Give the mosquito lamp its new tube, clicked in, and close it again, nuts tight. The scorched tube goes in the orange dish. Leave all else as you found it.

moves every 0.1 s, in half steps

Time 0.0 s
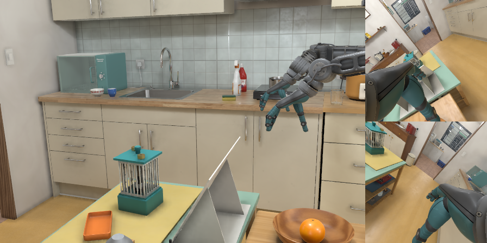C514 R605598687499600500406499534096t515488623i521606624m504606625r487607622e678543755 L589590565501600500594500466096t515512623i521394624m504394625r487393622e687522511

hold
B501500500
B505500501
B511500501
B518500502
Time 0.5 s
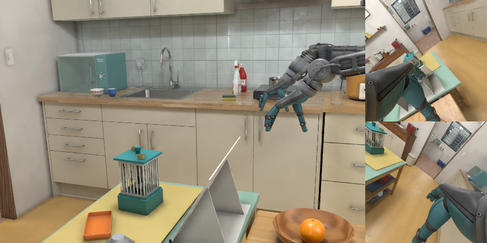C514 R604599687499600500406499534096t515488623i521606624m504606625r487607622e676543756 L587591565501600500594499467096t515512623i521394624m504394625r487393622e685522511

B523499502
B529499503
B534500504
B539500505
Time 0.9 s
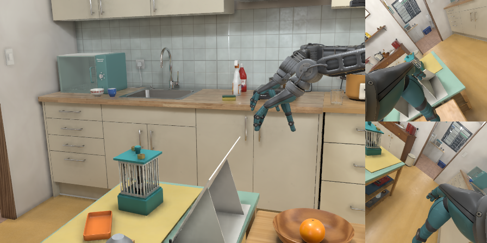C514 R593599690499600500406499533096t515488623i521606624m504606625r487607622e665543759 L577591568501600500595500467096t515512623i521394624m504394625r487393622e676522515

B544499505
B549498505
B553498506
B557498506
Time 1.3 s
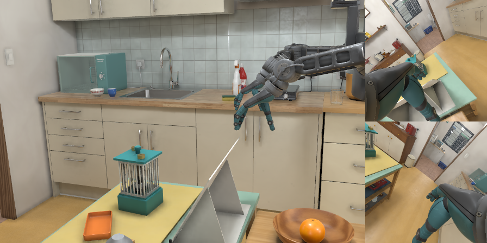C514 R574598695499600500405499531096t515488623i521606624m504606625r487607622e645543765 L560591573500600500595500469096t515512623i521394624m504394625r487393622e660522521

B561498507
B564497507
B567496508
B570496508
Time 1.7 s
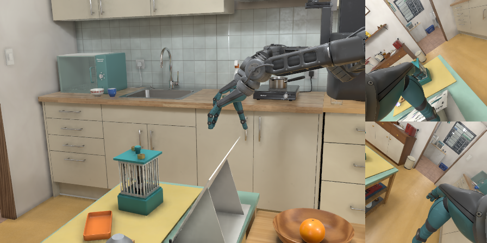C514 R548598702499600500404499529096t515488623i521606624m504606625r487607622e618543773 L537590579500600500596500471096t515512623i521394624m504394625r487393622e638522529

B573496508
B575495508
B577494508
B577494508
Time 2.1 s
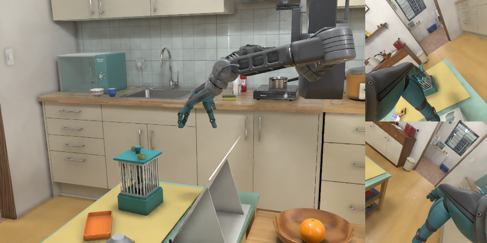C514 R518598710499600500404499527096t515488623i521606624m504606625r487607622e586543783 L510590587500600500596500473096t515512623i521394624m504394625r487393622e612522539

B578494509
B578493509
B578492509
B577492508
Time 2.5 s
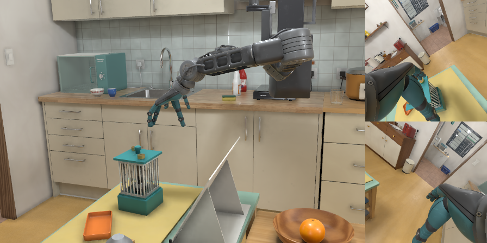C514 R487598718499600500403499525096t515488623i521606624m504606625r487607622e553543792 L482590595500600500597500475096t515512623i521394624m504394625r487393622e585522550

B576492508
B574491508
B572491508
B570491508
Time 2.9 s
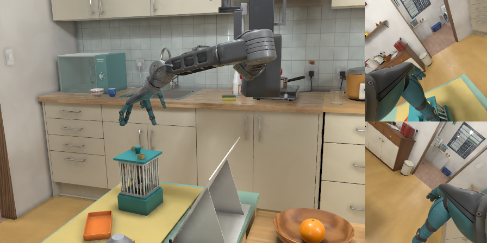C514 R457598726499600500403499522096t515488623i521606624m504606625r487607622e522543802 L455590603500600500597500478096t515512623i521394624m504394625r487393622e559522560

B568491508
B565491507
B561491507
B556492506
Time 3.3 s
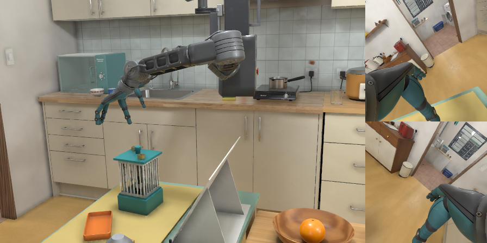C514 R431598732499600500402499520096t515488623i521606624m504606625r487607622e494543810 L431590609500600500598500480096t515512623i521394624m504394625r487393622e536522569

B552492506
B548492505
B544493505
B539494504
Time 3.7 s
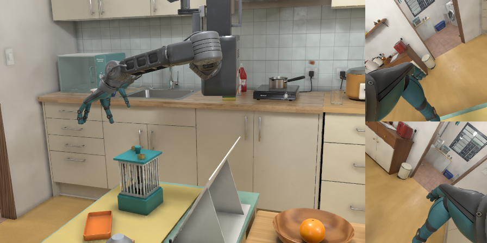C514 R411598738499600500402499519096t515488623i521606624m504606625r487607622e473543816 L414590614500600500598500481096t515512623i521394624m504394625r487393622e519522575

B533494504
B528495503
B522496503
B517497502
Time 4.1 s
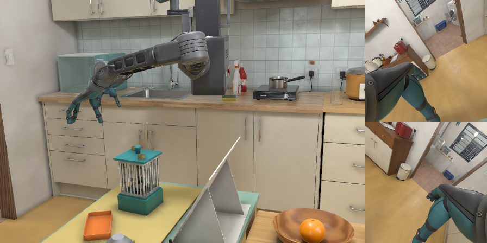C514 R399598740499600500402499518096t515488623i521606624m504606625r487607622e460543820 L403590617500600500598500482096t515512623i521394624m504394625r487393622e509522580

B511498501
B506499501
hold
hold
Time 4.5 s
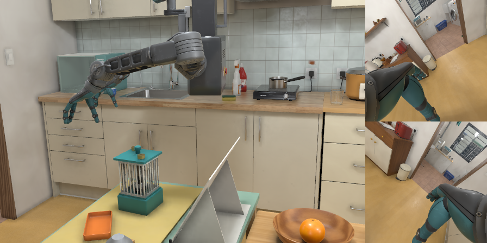C514 R397598741499600500402499518096t515488623i521606624m504606625r487607622e457543820 L400590618500600500598500483096t515512623i521394624m504394625r487393622e506522581

hold
hold
hold
Lm500503500
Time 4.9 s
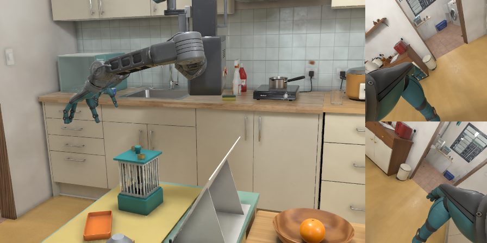C514 R397598741499600500402499518096t515488623i521606624m504606625r487607622e457543820 L401590618500600500598500483096t515512623i521394624m504394625r487393622e507522581

Li498500500m500520498r500513502
Li496500500m500547483r500540494
Li495500500m502555459r502561468
Lm502539454r503550450
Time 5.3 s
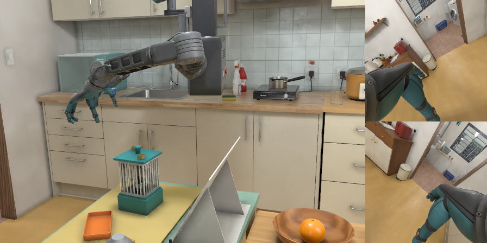C514 R397598741499600500402499518096t515488623i521606624m504606625r487607622e457543820 L401590618500600500598500483079t515512623i517394624m504442607r487437613e507522581

Li498500500m502515468r503523453
hold
Lm500500496
L501500498t500498501i500502501
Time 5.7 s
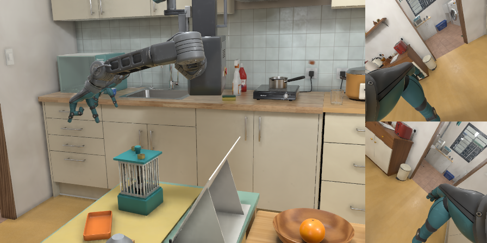C514 R397598741499600500402499518096t515488623i521606624m504606625r487607622e457543820 L401590618500600500598500483071t515512623i515395624m506456575r490459567e507522581

L516514465503482499500t500488501i500511501
L535530418507456500500
L549544385512438500500t500487501i500513501
L553546378512432503500i500513500
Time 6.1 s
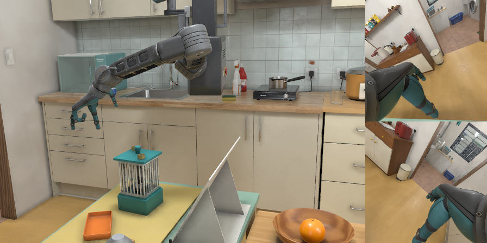C514 R397598741499600500402499518096t515488623i521606624m504606625r487607622e457543820 L406596604500600505600499508052t515499626i516407625m506456574r490460566e513516583

L553546378511432504500t500494499i500513500
L554544381511434504500t500491500i500511500
L555544379511434504500t500490500i500511500
L555546379509434505500t500491500i500505500
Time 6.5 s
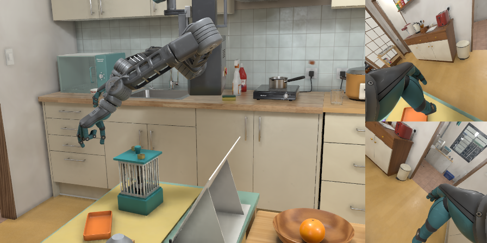C514 R397598741499600500402499518096t515488623i521606624m504606625r487607622e457543820 L417605580493599512585499553035t515489625i516423626m506456574r490460566e521513585

L554546381508434507500t500492500i500505500e526530495
L553546383507434509500t500500499i500502500
L553546383506432510500t501489498i501516497m500500499r500500498
L553546383506432510500t500496500i499501500m501500500r500500499
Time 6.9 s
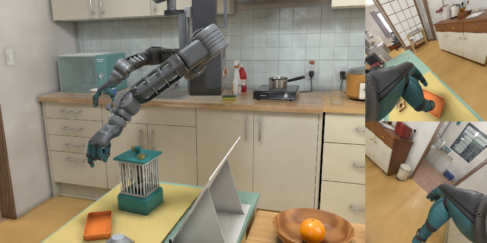C514 R397598741499600500402499518096t515488623i521606624m504606625r487607622e457543820 L428614555481598512551499586024t515483624i516430625m506456574r490459566e526519584

L553546383503434511500t499496500
L555546384501434510500i499493501m500500501r500500501
L554546385500434512500
L552546384500432512500
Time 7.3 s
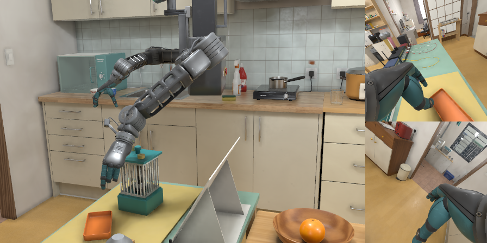C514 R397598741499600500402499518096t515488623i521606624m504606625r487607622e457543820 L439624530470595502506499600021t515479624i515428625m506456574r490460566e524526581

L552544384498432511500
L551544386496432511500
L550548388494434510500
L548556391494436510500
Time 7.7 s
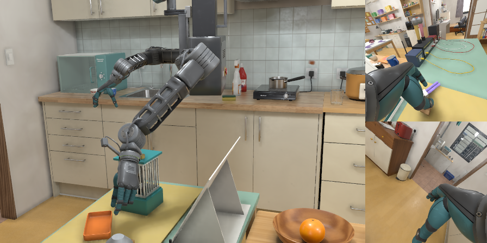C514 R397598741499600500402499518096t515488623i521606624m504606625r487607622e457543820 L450634506465593485459499591021t515479624i515428625m506456574r490459566e515535579

L538572413496448507500
L522592443495466504500
L506586474496482502500
L498564492
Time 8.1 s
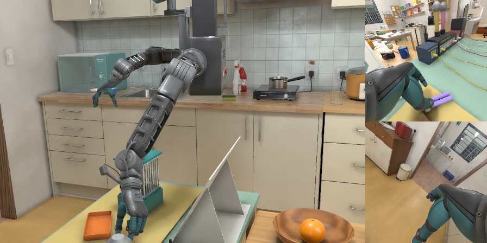C514 R397598741499600500402499518096t515488623i521606624m504606625r487607622e457543820 L455650492467591473436499577021t515479624i515428625m506456574r490459566e495547579

L498536499
hold
hold
hold
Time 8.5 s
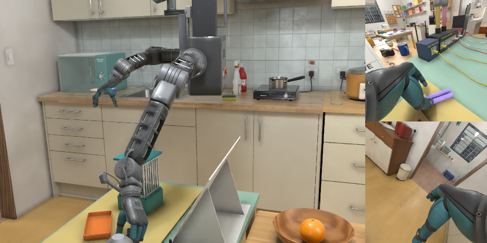C514 R397598741499600500402499518096t515488623i521606624m504606625r487607622e457543820 L455654492467590473436500577021t515479624i515428625m506456574r490459566e491550580

hold
L487516502
L479530504499502497500
L480534507
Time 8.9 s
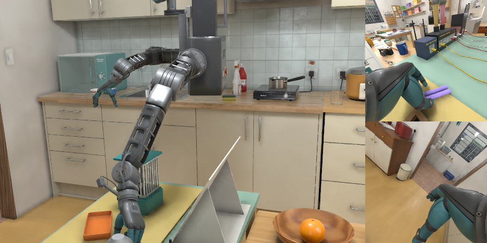C514 R397598741499600500402499518096t515488623i521606624m504606625r487607622e457543820 L453658492468591473436500577021t515479624i515428625m506456574r490459566e487553581

L494526503
L501518498
L501512498
hold
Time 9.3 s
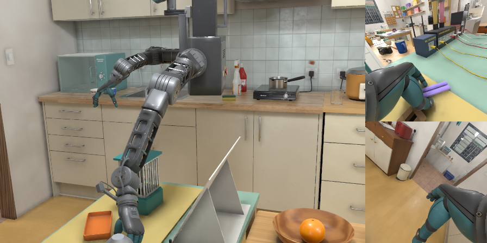C514 R397598741499600500402499518096t515488623i521606624m504606625r487607622e457543820 L452662493468591473436501577021t515479624i515428625m506456574r490459566e484557583

hold
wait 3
L500498500t501495500i500505500
hold
Li500505500
